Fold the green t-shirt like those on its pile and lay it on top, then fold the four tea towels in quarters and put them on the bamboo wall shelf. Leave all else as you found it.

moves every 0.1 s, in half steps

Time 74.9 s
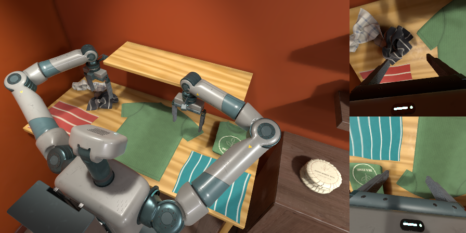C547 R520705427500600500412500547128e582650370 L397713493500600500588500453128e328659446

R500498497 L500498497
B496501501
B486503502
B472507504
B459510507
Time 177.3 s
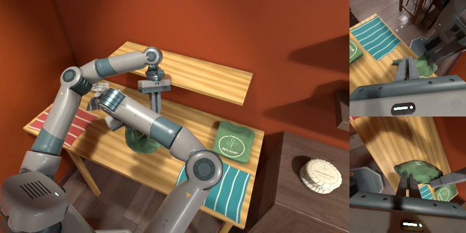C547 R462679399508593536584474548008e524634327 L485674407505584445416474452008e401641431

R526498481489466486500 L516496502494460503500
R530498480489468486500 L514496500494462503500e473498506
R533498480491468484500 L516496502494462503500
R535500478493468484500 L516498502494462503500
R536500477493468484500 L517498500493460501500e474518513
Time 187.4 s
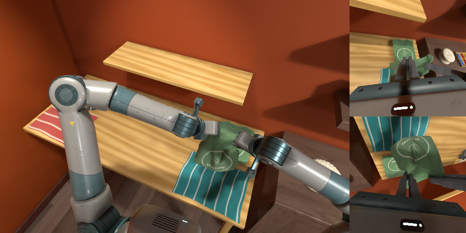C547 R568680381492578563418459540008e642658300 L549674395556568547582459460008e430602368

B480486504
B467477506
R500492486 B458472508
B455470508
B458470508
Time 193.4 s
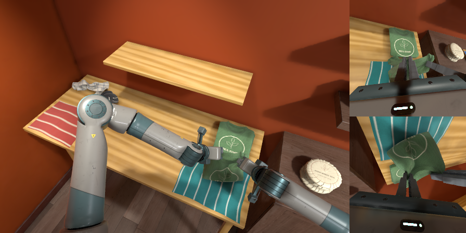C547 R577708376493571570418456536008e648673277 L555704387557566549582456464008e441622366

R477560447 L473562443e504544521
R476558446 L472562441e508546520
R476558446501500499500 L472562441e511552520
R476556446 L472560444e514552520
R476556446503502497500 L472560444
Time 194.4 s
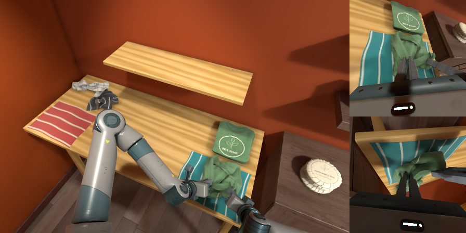C547 R567734353497567574418456536008e648694271 L544731363557566549582456464008e445648375

R488526470506504497500 L483528467e500564508
R493514484 L489514483e494544505
R496504493
hold
hold
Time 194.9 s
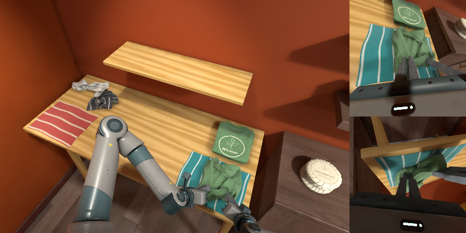C547 R566737350499565576418456536008e646698271 L542734359557565549582456464008e445657377

hold
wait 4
R500496500 L499498499501500501500
R500492500 L499492501
R500484503503502500500 L500484503504498499500
R501474504507504499500 L503472506506496497500
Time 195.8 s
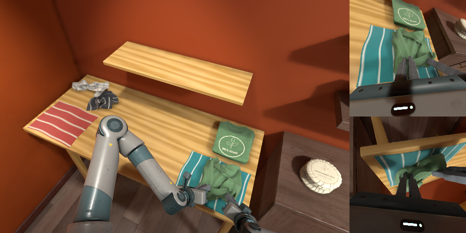C547 R566736350499565576418456536008e646698271 L543733360557565550582456463008e445656377

R501466507509504497500 L504466507507496496500
R501464507509504497500 L505466509507496496500
R500470506 L504472507504496496500
R500482503 L501482504
R500490500503502500500 L501490501501498499500e504492499
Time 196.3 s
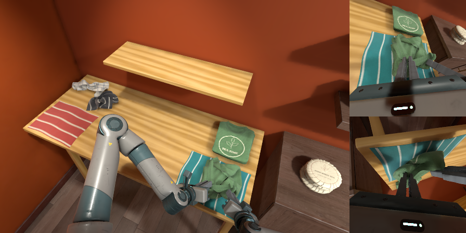C547 R566730351501562579418455536008e646696273 L544728361558562554582455464008e446655376

R500496500
hold
hold
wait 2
B499500500
L497498497 B490500500
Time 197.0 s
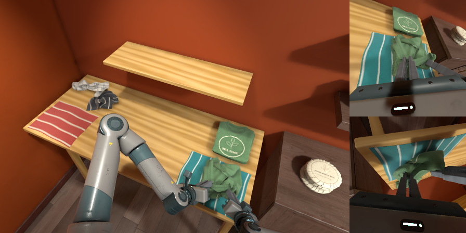C547 R566730352501561579419455536008e646697273 L544727362557561554582455464008e446654376

B476500500
B466500500
B468500500
B480500500
L503506509
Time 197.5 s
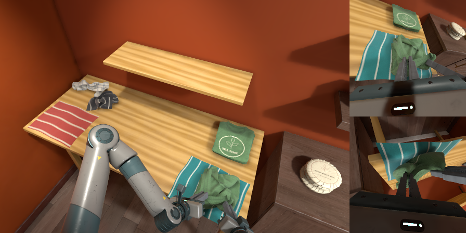C547 R560729338501560580418455536008e640697261 L538726348558561555582455464008e441654364

hold
hold
hold
hold
hold
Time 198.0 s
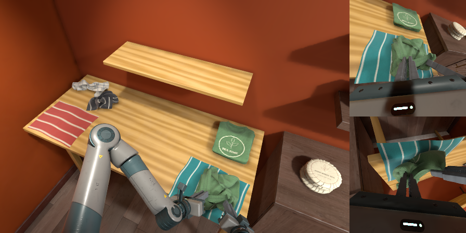C547 R561730339501561579419455536008e640697261 L538727349557561554582455464008e441654364

hold
hold
hold
hold
hold
R500496497500500500532 L497498500500500500532
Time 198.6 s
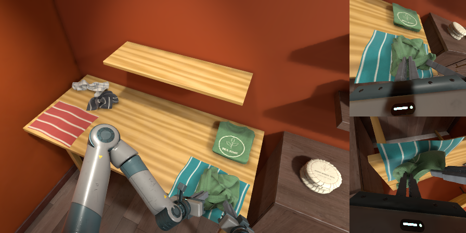C547 R561730339501561579419455536008e640697261 L538727349557561554582455464008e441654364

R509490492499498501500 L487492501497502500500
R519482485496498501500 L477484505496502501500
R536466483489494500500 L467470515493506507500
R546452484483492500500 L460458524490508512500e421426478
R551442493476490498500 L459448533485510519500
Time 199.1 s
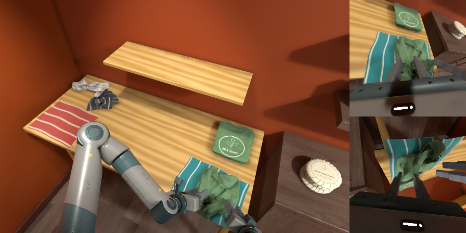C547 R566726337499565576418456536040e645689255 L534724352557565550582457463040e431647362

R547438500470490498500 L465446536481512524500
R539442515466488496500 L478448540479512528500
R533448529463488496500 L493452545478510529500
R531454545463490496500 L507458554478510529500
R532460555465492498500 L517462561479508528500
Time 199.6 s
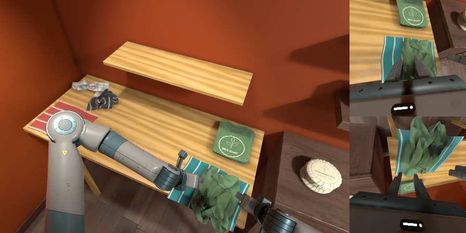C547 R574715340496580560414467538040e647671255 L529714360547580537586467462040e422626354

R532464560468492498500 L524464569481508526500
R535466563470492498500 L526468569482506525500
R535468566472494496500 L529470569484506524500e562494505
R535470563475494496500 L529474566484506521500e565508510
R530474555480496497500 L525478556488506517500e559512510
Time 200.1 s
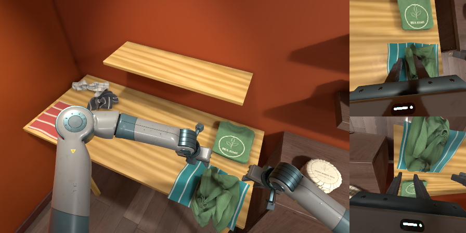C547 R583707355495593537411479540040e640661267 L535707377531593522590479461040e433620353

R523480542484496498500 L520482542490506512500e548514510
R512486524 L512488522
hold
L499498501
hold
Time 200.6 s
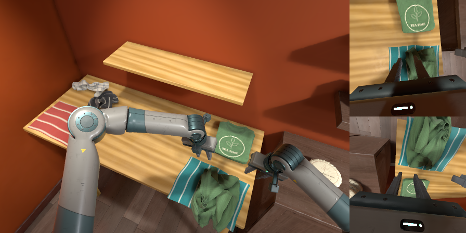C547 R586705361495595530410482540040e637658272 L538705382526595516590482460040e439621354

hold
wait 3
L499498499
hold
hold
B503500500
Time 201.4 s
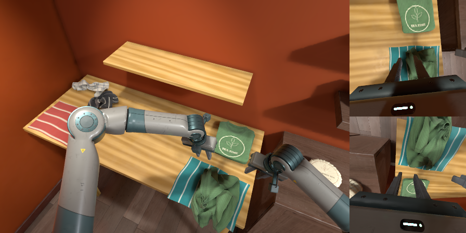C547 R586705361495595531410482540040e637659272 L538705383526595517590482460040e439622354

L499498499 B513500500
B525500500
R503504506 B535500500
B539500500
B536500499
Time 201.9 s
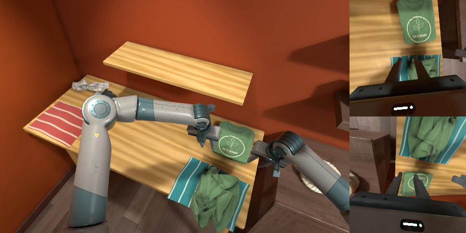C547 R593706377495595530410482540040e642659285 L545706398526595516590482460040e445622367

B527500499
B515500500
hold
hold
hold
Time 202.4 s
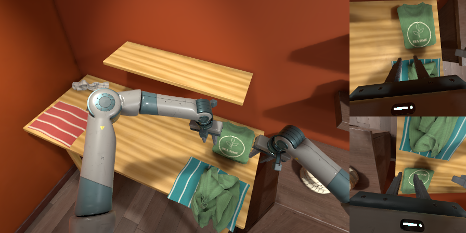C547 R594704380495595531410482540040e646658291 L546704402526595517590482460040e447621373

hold
hold
hold
hold
R494498497500498500503 L495498494
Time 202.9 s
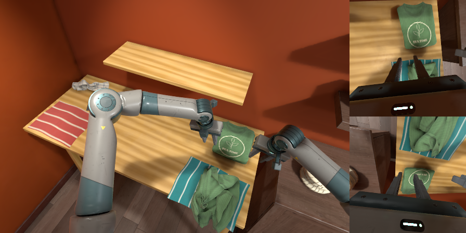C547 R595705381495595531410482540040e645659292 L547705402526595516590482460040e448622374

R484508501499494499500 L485502484496500498500
R466520505499486496500 L470506468492502497500
R442534508497476491500 L446508446486504494500
R420544512496466490500 L429510427482504492500e415518500
R409550514495462489500 L419512417479504492500e402520496
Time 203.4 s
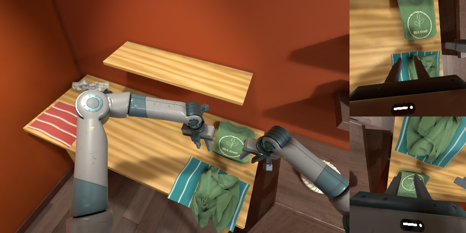C547 R584711383494596528404487526043e641660297 L537707393530595508588476460040e437623374

R406554514495460489500 L415514413478506491500e400528493
R406556514496460490500 L416516411478506491500e398536491
R406556514496458490500 L416516411476506492500e396540489
R406556514497458489500 L416514411476506492500e400542484
R410554513497460489500 L418514413476506492500e402546480
